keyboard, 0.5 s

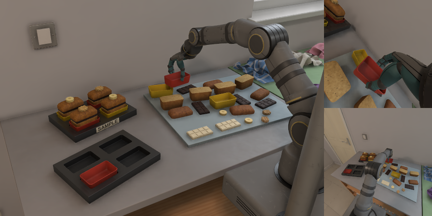R 63 581 1241, 0 100 0, -59 0 81, 52, tips 13 6 104, 18 70 105, 4 71 105. Base. Camera 693, 0 51 86, 100 -1 0

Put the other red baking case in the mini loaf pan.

> a64 f1 s104 q3 x15
